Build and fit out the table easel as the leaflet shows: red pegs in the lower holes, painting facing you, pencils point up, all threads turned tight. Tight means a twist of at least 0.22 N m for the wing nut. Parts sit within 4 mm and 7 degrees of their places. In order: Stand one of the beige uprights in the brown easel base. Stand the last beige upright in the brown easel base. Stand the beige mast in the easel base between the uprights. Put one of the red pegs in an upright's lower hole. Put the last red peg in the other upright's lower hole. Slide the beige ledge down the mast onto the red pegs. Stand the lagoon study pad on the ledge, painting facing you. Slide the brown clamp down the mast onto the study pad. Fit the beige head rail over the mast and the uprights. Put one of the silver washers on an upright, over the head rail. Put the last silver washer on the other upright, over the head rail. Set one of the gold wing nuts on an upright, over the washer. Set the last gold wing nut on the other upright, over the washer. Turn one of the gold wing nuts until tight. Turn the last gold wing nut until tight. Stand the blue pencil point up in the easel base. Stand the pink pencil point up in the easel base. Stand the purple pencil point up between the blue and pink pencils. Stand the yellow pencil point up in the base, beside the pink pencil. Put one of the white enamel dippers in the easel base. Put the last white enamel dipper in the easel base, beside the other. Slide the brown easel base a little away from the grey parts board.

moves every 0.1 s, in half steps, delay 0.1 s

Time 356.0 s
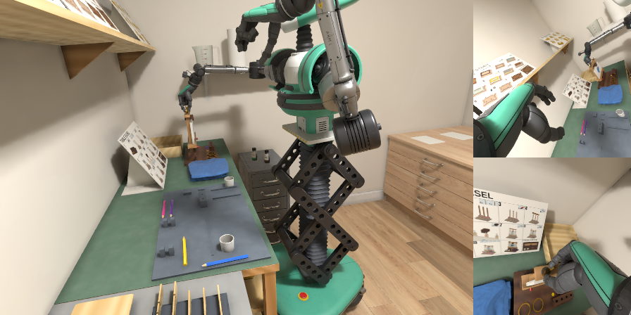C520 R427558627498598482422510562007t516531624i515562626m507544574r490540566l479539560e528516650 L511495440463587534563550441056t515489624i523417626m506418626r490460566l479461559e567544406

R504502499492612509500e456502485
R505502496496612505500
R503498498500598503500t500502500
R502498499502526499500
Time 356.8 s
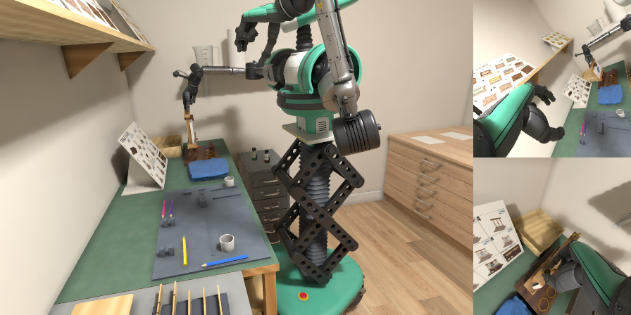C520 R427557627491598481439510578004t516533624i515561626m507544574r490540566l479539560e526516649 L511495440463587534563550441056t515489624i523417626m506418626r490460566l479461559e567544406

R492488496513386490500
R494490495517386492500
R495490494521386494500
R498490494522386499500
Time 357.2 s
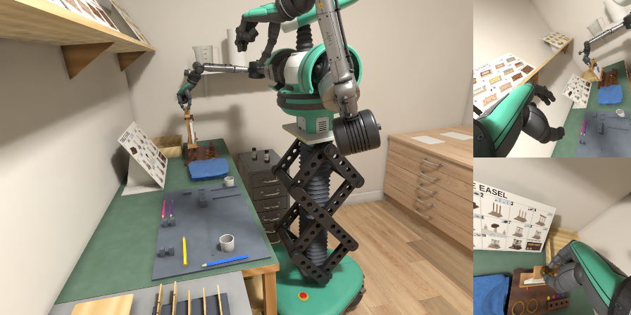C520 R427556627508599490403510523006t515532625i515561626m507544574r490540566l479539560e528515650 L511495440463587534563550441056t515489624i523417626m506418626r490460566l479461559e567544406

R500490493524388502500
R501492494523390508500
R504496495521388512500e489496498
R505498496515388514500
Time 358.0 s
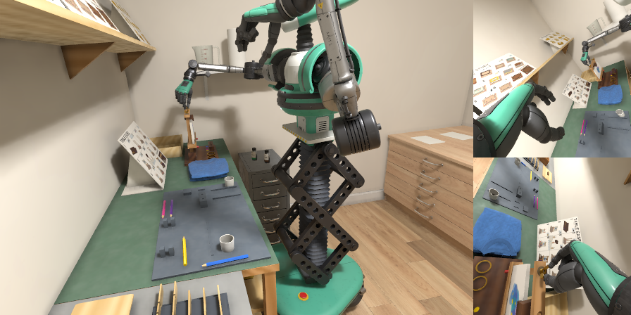C520 R428554626483597516473511404006t515532625i515561626m507544574r490540566l479539560e522516647 L511495440463587534563550441056t515489624i523417626m506418626r490460566l479461559e567544406

R501506504501396502500
R500518503500430500500
R501528502
R503522500
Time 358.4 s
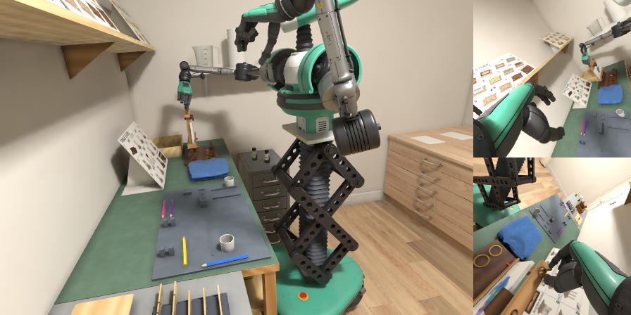C520 R427558626475597503531511406005t515532625i515561626m507544574r490540566l479539560e509517640 L511495440463587534563550441056t515489624i523417626m506418626r490460566l479461559e567544406

hold
hold
R500500500
hold
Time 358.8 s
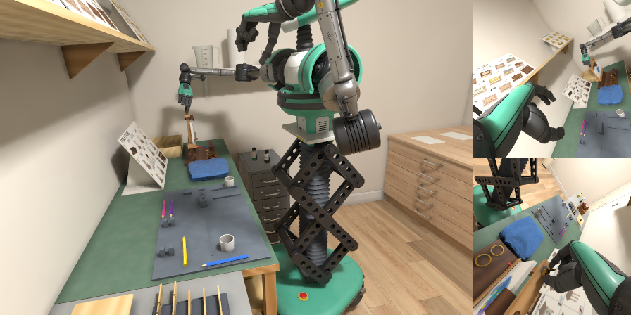C520 R428559626476597503531511406006t515532625i515561626m507544574r490540566l479539560e509517640 L511495440463587534563550441056t515489624i523417626m506418626r490460566l479461559e567544406

hold
R500500500500542500500e531490524
R497500500499586498500
R499498498499610496500
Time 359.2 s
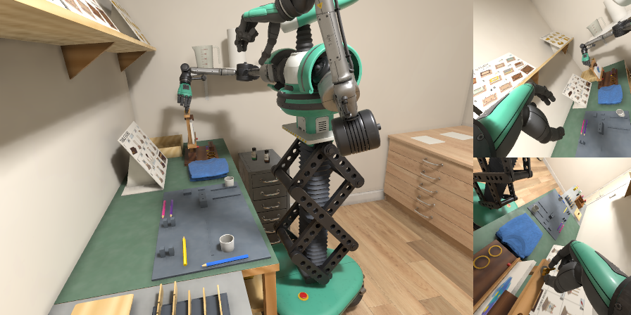C520 R427559627478597510505512401006t515532625i515562626m507544574r490540566l479539560e515516644 L511495440463587534563550441056t515489624i523417626m506418626r490460566l479461559e567544406

R498498497497612492500
R496498498493614490500
R494498499489614488500
R494498502486612488500
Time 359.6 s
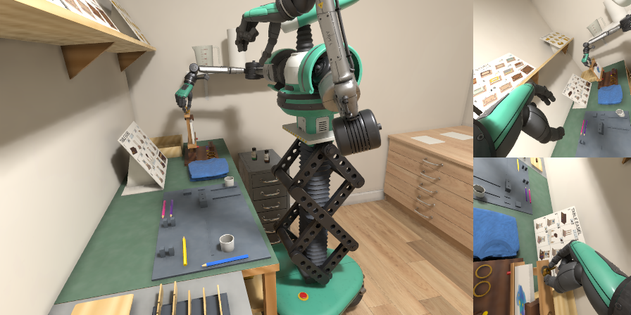C520 R427559627494598518442511420006t514531625i515562626m507544574r490540566l479539560e523516648 L511495440463587534563550441056t515489624i523417626m506418626r490460566l479461559e567544406

R495498504482612489500
R496498505478612491500t501501499
R498498507476612495500
R500500507476612501500t502501499
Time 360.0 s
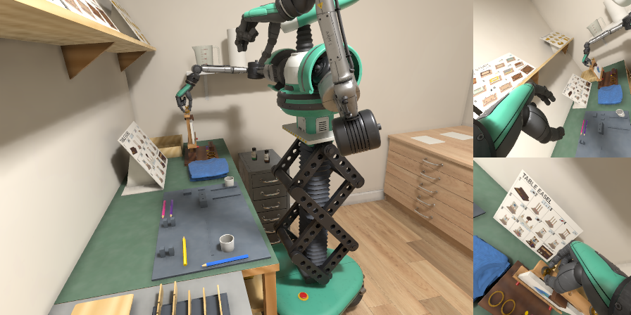C520 R427559627511599500401511491007t514531624i515562626m507544574r490540566l479539560e527516650 L511495440463587534563550441056t515489624i523417626m506418626r490460566l479461559e567544406

R502500506478612504500
R504500505480612507500
R505500504484612509500i500500499
R506502501488612511500
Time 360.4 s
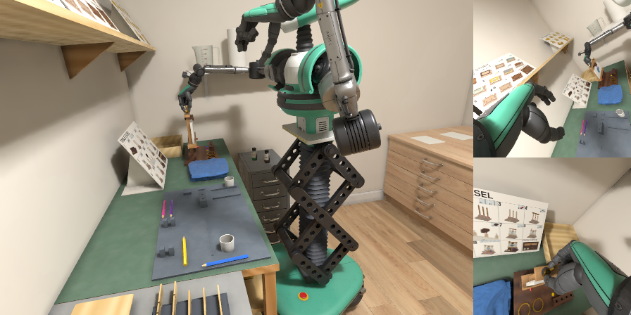C520 R427559627498598481422510562007t515531624i515562625m507544574r490540566l479539560e528516650 L511495440463587534563550441056t515489624i523417626m506418626r490460566l479461559e567544406

R506502498492612509500t501502500e456502485
R505500496496612505500
R503498498500598503500
R499498498502528499500t501502500
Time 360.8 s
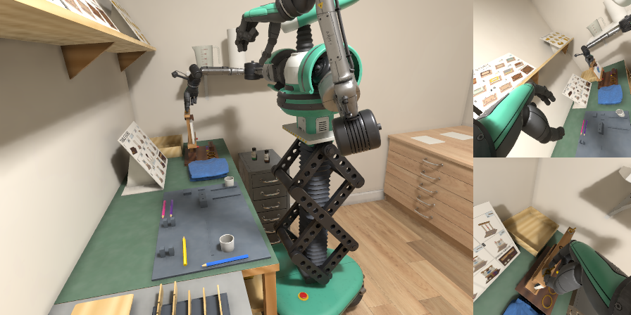C520 R427558627479597487484510598007t515531624i516562625m507544574r490540566l479539560e519517646 L511495440463587534563550441056t515489624i523417626m506418626r490460566l479461559e567544406

R497494502500448497500i499499500
R498492504501400494500
R500490503504388492500i500500501
R497488500508386491500t500499500
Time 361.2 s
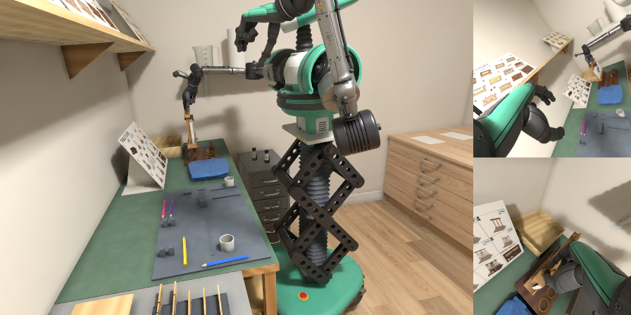C520 R427558627489598482447510584005t516533624i515562625m507544574r490540566l479539560e524516648 L511495440463587534563550441056t515489624i523417626m506418626r490460566l479461559e567544406

R493488498511386492500t499499500
R491490494516386491500
R494490492521386494500
R497490492522386499500
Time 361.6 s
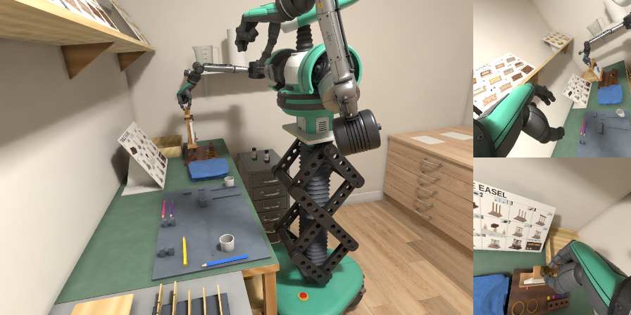C520 R427556627509599490403511523006t515532624i515562626m507544574r490540566l479539560e528515650 L511495440463587534563550441056t515489624i523417626m506418626r490460566l479461559e567544406

R501490494522388503500
R504492495523390508500
R505496494521388512500e488496497
R505498496517388512500e488496497
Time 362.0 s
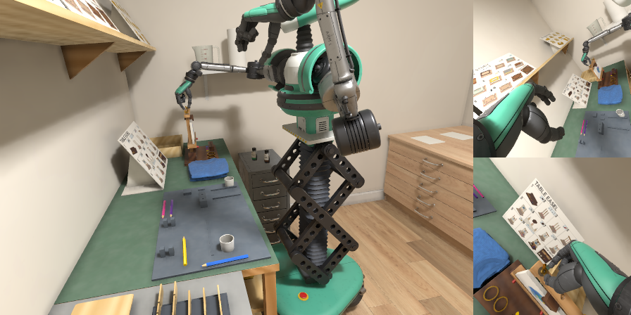C520 R427555626503599515419511442006t515532624i515562626m507544574r490540566l479539560e525516649 L511495440463587534563550441056t515489624i523417626m506418626r490460566l479461559e567544406

R506498501511388514500
R507502502508388514500
R505500504504388512500
R504504505502388506500
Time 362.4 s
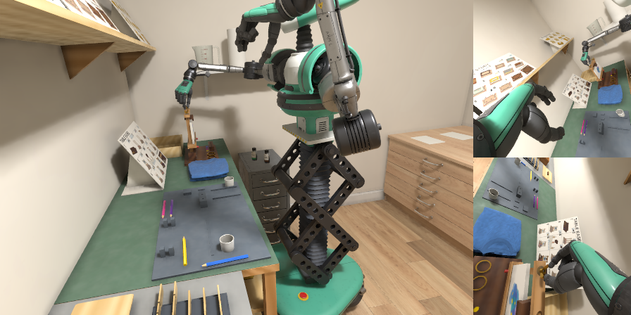C520 R428554627481597514482511402006t515532624i515562626m507544574r490540566l479539560e519516646 L511495440463587534563550441056t515489624i523417626m506418626r490460566l479461559e567544406

R501508504501396502500
R501520502500432500500
R500528500499470498500
R501522502500494497500
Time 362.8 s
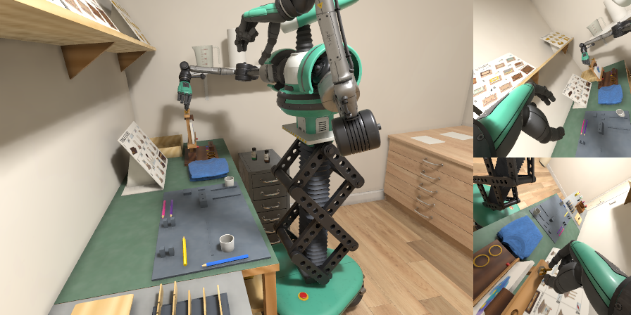C520 R427558626475597502531510405006t515532624i515562626m507544574r490540566l479539560e509517640 L511495440463587534563550441056t515489624i523417626m506418626r490460566l479461559e567544406

R501508502502500499500
R501500502
hold
hold
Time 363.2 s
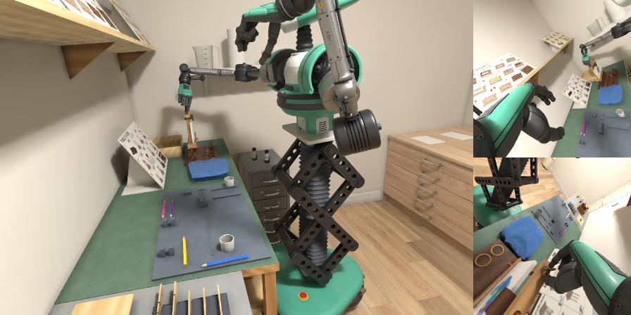C520 R427559627476597503531511406006t515532624i515562626m507544574r490540566l479539560e509518640 L511495440463587534563550441056t515489624i523417626m506418626r490460566l479461559e567544406

R500498497502544499500e536492525
R499498496502586499500
R499498496499610496500
R499498496498612494500
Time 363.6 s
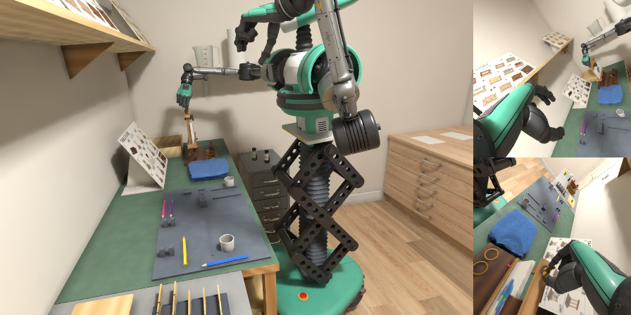C520 R427559627482597515486512402007t514531624i515563626m507544574r490540566l479539560e518516646 L511495440463587534563550441056t515489624i523417626m506418626r490460566l479461559e567544406

R495498496493614490500i500499499
R493498498490614490500t502501500
R494498502486614488500
R495498504482612489500t503501500
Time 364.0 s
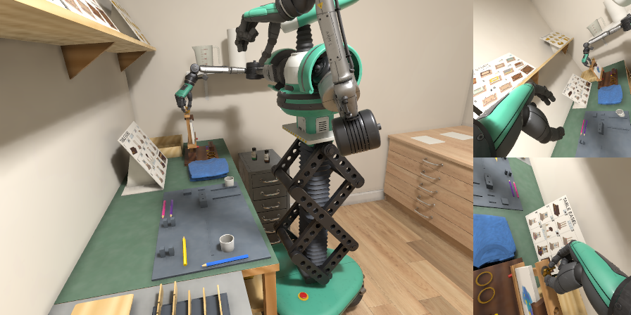C520 R427559626503599516421512440007t513531624i516562625m507544574r490540566l479539560e525516649 L511495440463587534563550441056t515489624i523417626m506418626r490460566l479461559e567544406

R496498505477612492500
R498498507478612497500
R500498507476612501500t503502500
R502500506478612504500
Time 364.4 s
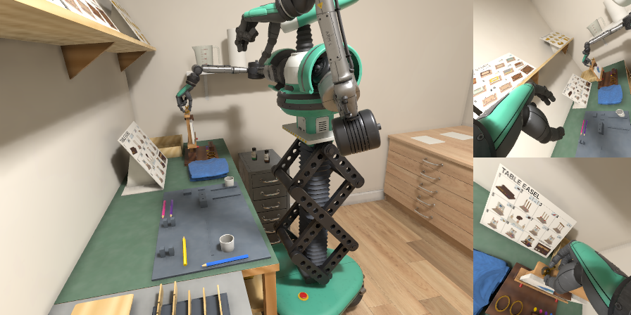C520 R427559627510599494401511510007t515531624i516562625m507544574r490540566l479539560e528516650 L511495440463587534563550441056t515489624i523417626m506418626r490460566l479461559e567544406

R505500504480612507500i499498500
R507500502484612509500
R506500501488612511500
R504502499494612509500t501502500e455502483
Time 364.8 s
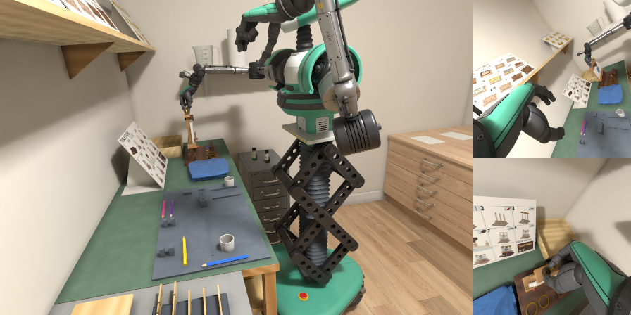C520 R427559627492598480435510576006t516531625i515562626m507544574r490540566l479539560e527516650 L511495440463587534563550441056t515489624i523417626m506418626r490460566l479461559e567544406

R503502498499612506500
R503500498500598503500
R500498497500528500500t500502499
R498494501500448497500t500502499
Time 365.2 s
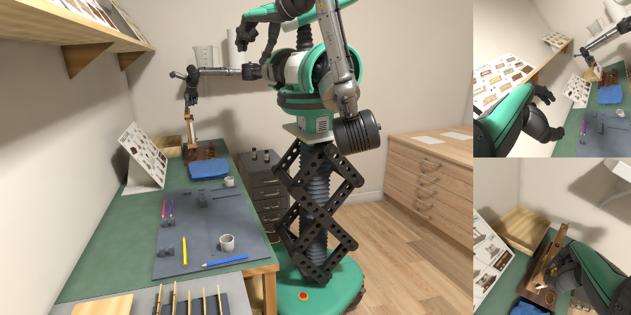C520 R427559627479597488486509599006t516532625i515562626m507544574r490540566l479539560e518517645 L511495440463587534563550441056t515489624i523417626m506418626r490460566l479461559e567544406

R498490504502400493500t500502499
R498488504504388492500t499500500i500501500
R496488501507386490500t499499500i500501500
R493490498510386490500
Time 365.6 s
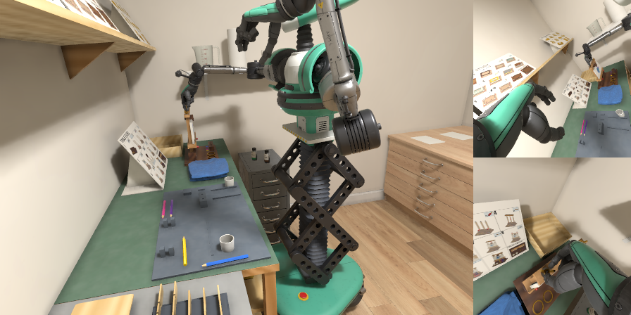C520 R427557627497598482425510565005t515533624i515561625m507544574r490540566l479539560e527515650 L512495440463587534563550441056t515489624i523417626m506418626r490460566l479461559e567544406

R492490493516386491500t500499500
R495490494521388494500
R497490492522388499500
R501490494522388503500
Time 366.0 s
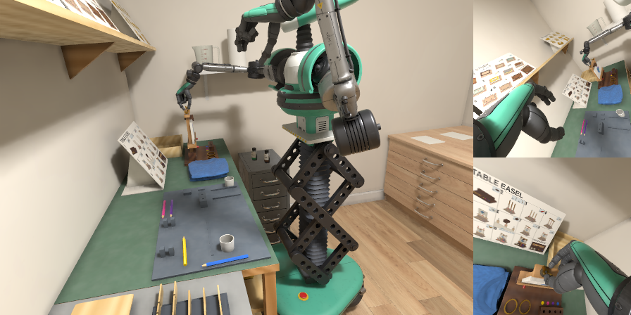C520 R427555627511599499401511495006t515532624i516562625m507544574r490540566l479539560e527515650 L511495440463587534563550441056t515489624i523417626m506418626r490460566l479461559e567544406

R504494495523388508500
R504496495521388512500
R505498496517388512500e485498496
R506498501512388513500
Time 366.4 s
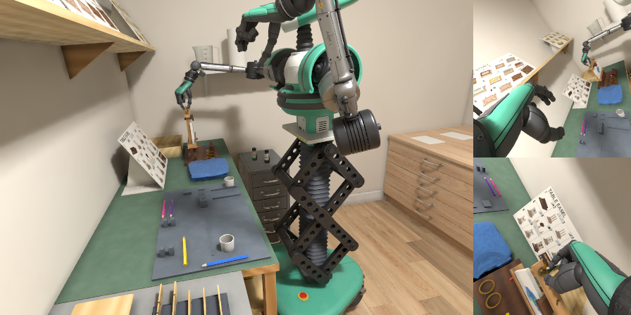C520 R427554626500599517425511435006t515532624i516562625m507544574r490540566l479539560e525516649 L511495440463587534563550441056t515489624i523417626m506418626r490460566l479461559e567544406

R507500502507388512500
R505504504503388510500
R502504503500388507500e437502465
R501506504500396503500
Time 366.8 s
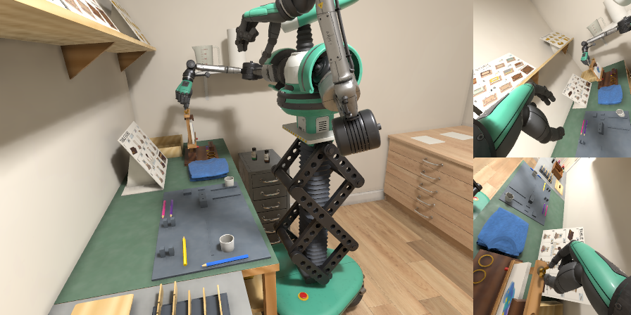C520 R427555626478597510501511401006t515532624i516562625m507544574r490540566l479539560e516516644 L511495440463587534563550441056t515489624i523417626m506418626r490460566l479461559e567544406

R500518503502430499500
R500528500
R503524500
R504508502
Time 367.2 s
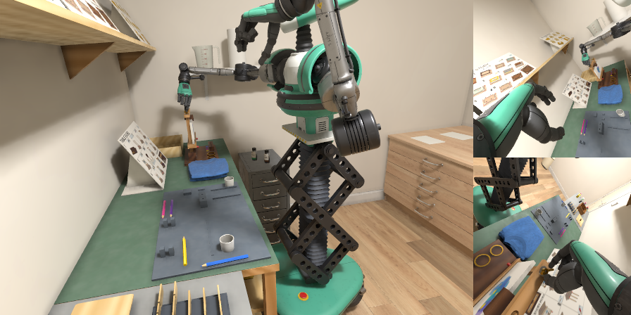C520 R427559626476597503531511406006t515532624i516562625m507544574r490540566l479539560e509517640 L511495440463587534563550441056t515489624i523417626m506418626r490460566l479461559e567544406

R502500503500500500500
hold
R499500498
hold
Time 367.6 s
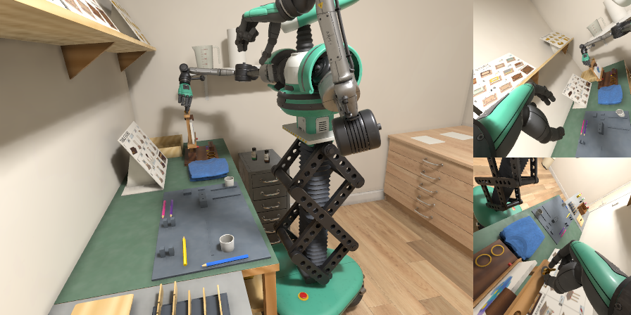C520 R427559627476597503531511406006t515532624i516562625m507544574r490540566l479539560e509517640 L511495440463587534563550441056t515489624i523417626m506418626r490460566l479461559e567544406

hold
R502500499
R500500497
hold
hold
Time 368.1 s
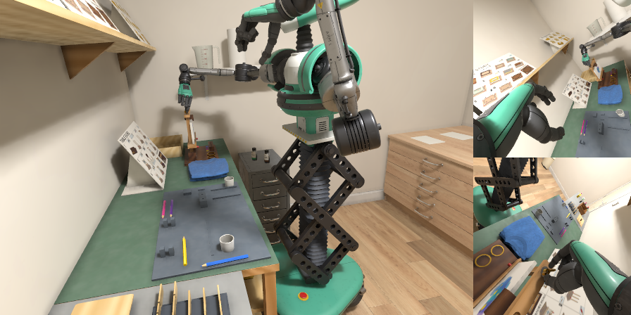C520 R427559626476597503531511406006t515532624i516562625m507544574r490540566l479539560e509517640 L511495440463587534563550441056t515489624i523417626m506418626r490460566l479461559e567544406

hold
R500498500500544500500
R498498501500586500500
R501498502499610498500
